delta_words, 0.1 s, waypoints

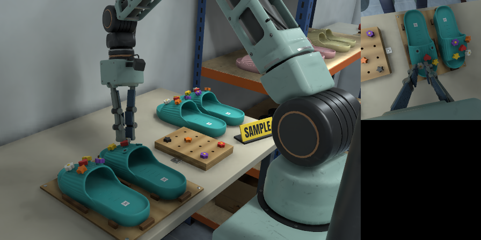R -117 456 891, 8 94 -34, -62 -22 -76, 21. Base. Camera 535, 2 42 91, 100 -5 0

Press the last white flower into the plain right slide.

R near 1 tipaway 0 open 10 B500500500
